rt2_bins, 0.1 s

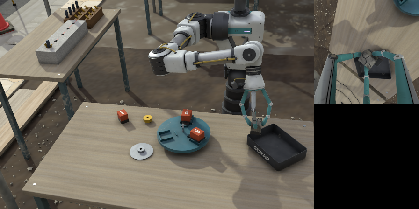R 530 104 152, 37 12 -92, -93 8 -37, 40, tips 0 -25 198, 24 14 199, -24 13 199. Base. Camera 1722 85 1125, -77 -25 -59, -24 97 -9

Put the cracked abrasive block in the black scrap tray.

0 127 144 121 128 126 139 217 128 128 128 128 128 128 128 128 128 128 128 128
